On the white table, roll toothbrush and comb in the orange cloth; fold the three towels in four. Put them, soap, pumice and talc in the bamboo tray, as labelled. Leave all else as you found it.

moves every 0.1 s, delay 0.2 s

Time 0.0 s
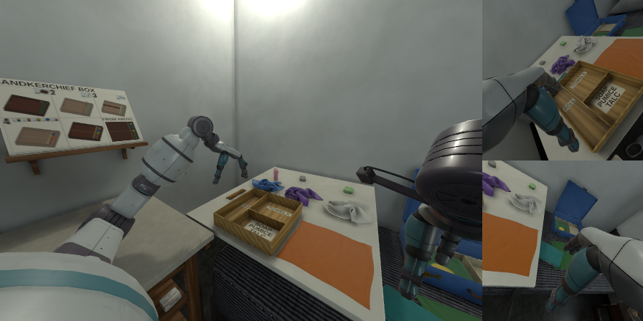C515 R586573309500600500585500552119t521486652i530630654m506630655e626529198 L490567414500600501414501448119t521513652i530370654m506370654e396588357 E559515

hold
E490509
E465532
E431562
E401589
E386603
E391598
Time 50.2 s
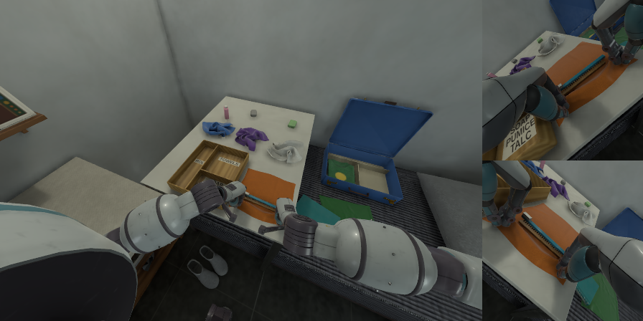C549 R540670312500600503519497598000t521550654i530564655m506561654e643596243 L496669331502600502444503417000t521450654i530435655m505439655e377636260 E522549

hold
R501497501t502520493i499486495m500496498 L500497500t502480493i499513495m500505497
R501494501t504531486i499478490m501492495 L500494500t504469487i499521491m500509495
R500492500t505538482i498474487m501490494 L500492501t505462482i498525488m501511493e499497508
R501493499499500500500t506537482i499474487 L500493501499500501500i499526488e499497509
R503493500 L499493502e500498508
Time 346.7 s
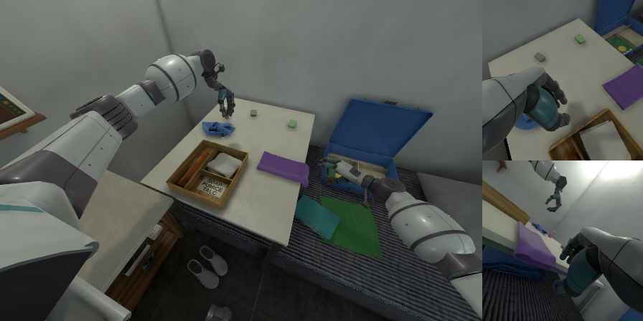C549 R606669372461575554445434552054t521521653i530595654m506595654e638614225 L479619434505588452448461424022t521464653i530421654m506421654e405570344 E522549

R492512493508493507500e472525509 L448499504499499500500
R491514493508493506500e474521511 L448501504498499500500
R492512494508493506500e475518514 L447500504498498500500
R491512494508493506500e474515517 L448500504
R491512494508493506500e477511519 L448501504498499500500
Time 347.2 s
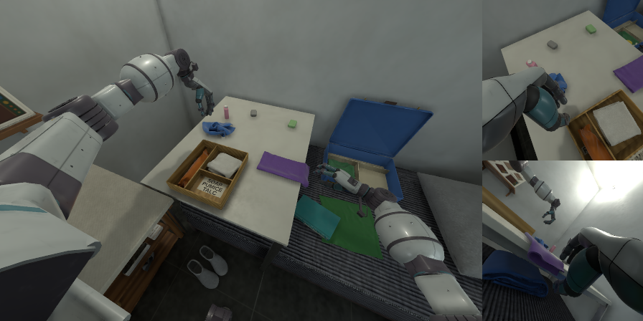C549 R602674369447560559448421534054t521521653i530595654m506595654e624628228 L451619436506586450450459424022t521464653i530421654m506421654e393568339 E522549

R492511495508494506500e482506520 L451500504498499500500
R495508497505496504500 L469501502499499500500
L490499501
R500499500
hold
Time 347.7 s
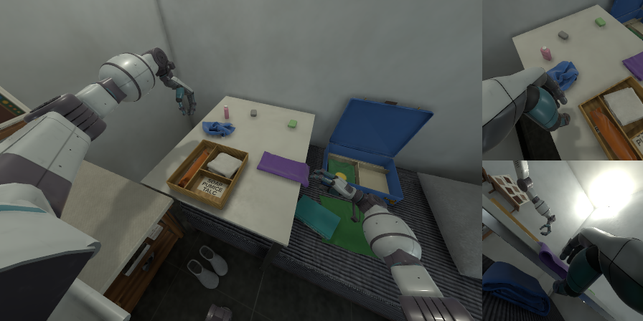C549 R598678366436548561453414519054t521521653i530595654m506595654e614633236 L429619437509585448451458424022t521464653i530421654m506421654e388566336 E522549

hold
hold
R495499504t500496500i500503500m500503500
R492498507t500495500i500504500m500504500
R490497508
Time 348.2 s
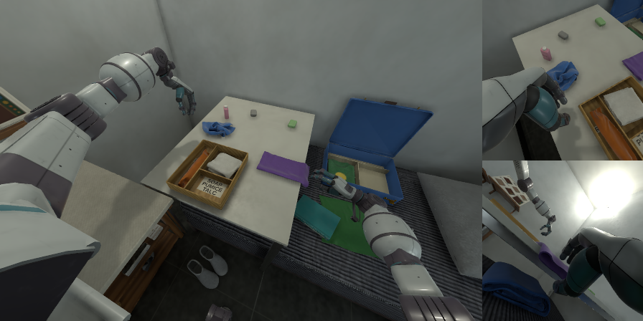C549 R598678366436548560453414519054t521521653i530595654m506595654e614633236 L429619437508585448451458424022t521464653i530421654m506421654e388566336 E522549

R490498507
R488499507
R488499507
R488499506
R489499506
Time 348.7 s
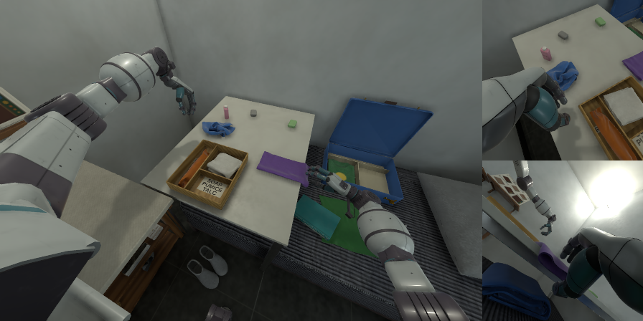C549 R591677371436548560453414519062t521517653i530599654m506599654e611634239 L430619437508585448451458424022t521464653i530421654m506421654e388566337 E522549

R488499506
R487499506e497500503
R487500506e497500502
R487500506
R487501505
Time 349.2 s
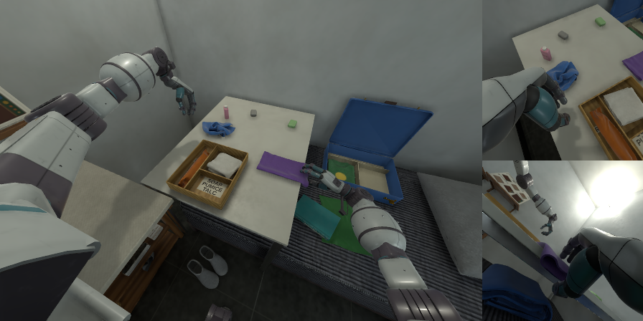C549 R585677373436548560453414519062t521517653i530599654m506599654e609635240 L430619437508585448451458424022t521464653i530421654m506421654e388566337 E522549

R488500505
R493499503
hold
hold
hold
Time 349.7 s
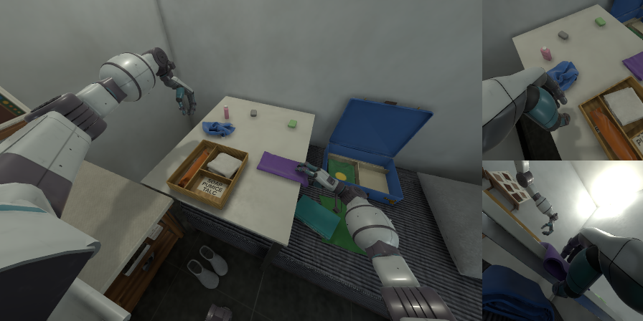C549 R580677376436548560453414519062t521517653i530599654m506599654e607636241 L430619437508585448451458424022t521464653i530421654m506421654e388566337 E522549

Rt501503500i500498500m500498500
R501500500t501506500i500495500m500495500
R502499500
Rt500505500i500495500m500495500
R502499500t500504500i500495500m500495500
R502499499i500495500m500495500
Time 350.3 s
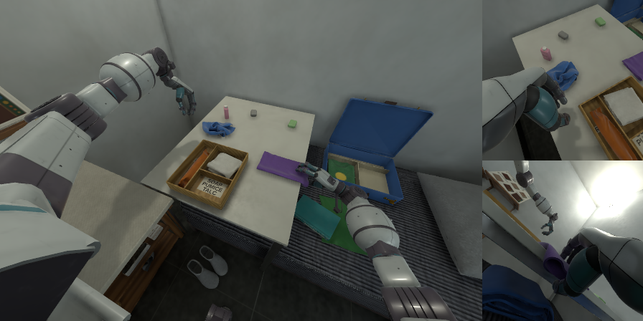C549 R581677376436548560453414519053t522522653i530595654m506595654e607635241 L430619437508585448451458424022t521464653i530421654m506421654e388566337 E522549

R502499499t500503500i500495500m500495500
R502499499t500503500i500495500m500495500
R503499499t500504500i500495500m500495500
R504499499i500495500m500495500
R505499498t500504500i500495500m500495500
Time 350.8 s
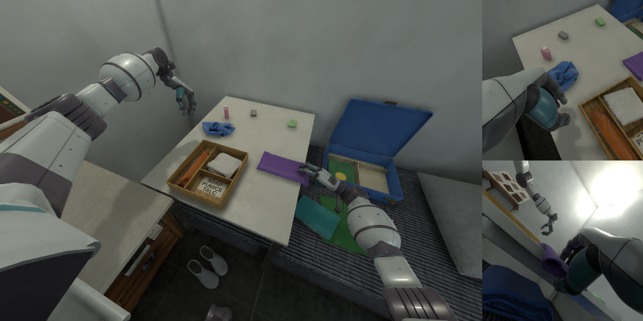C549 R582676375436548560453414519039t522527653i530587655m506586654e608635240 L430619437508585448451458424022t521464653i530421654m506421654e388566337 E522549

R505499498t499504500i500495500m500495500
R504499498t499504500i500494500m500495500
R503499498t500504500i500494500m500495500
R503500498t500504500i500493499m500495500
R504500499t500504500i500492499m500495500
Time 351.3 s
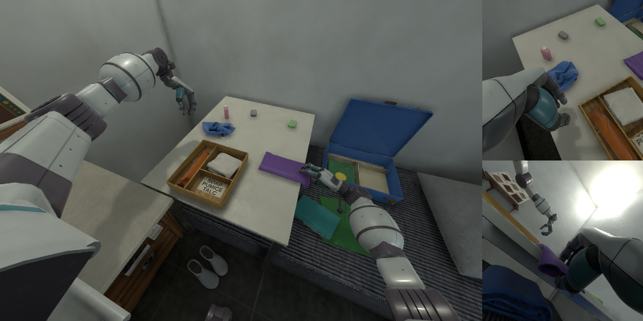C549 R584675374436548560453414519028t521532653i530582655m506579655e609635240 L430619437508585448451458424022t521464653i530421654m506421654e388566337 E522549

R504499499t500504500i500492499m500494500
R503499499t500504500i500498499m500494499
R503500499t500504500m500494499 L500500500
R503500499t500505500m500494499
R503499499t500505500m500494500 L500500500
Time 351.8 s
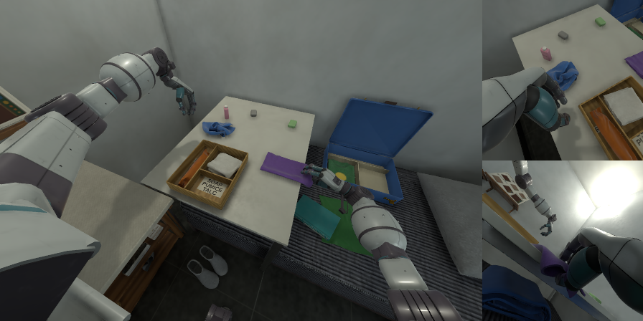C549 R586675374436548560453414519018t522538653i530578655m506573655e609635239 L430619437508585448451458424022t521464653i530421654m506421654e388566337 E522549

R502499499t500505500m500494500
R502499499t500505500m500494499
R502498499t500505500i500501500m500493499
R503498499t500505500m500493499
R503498499t500506500
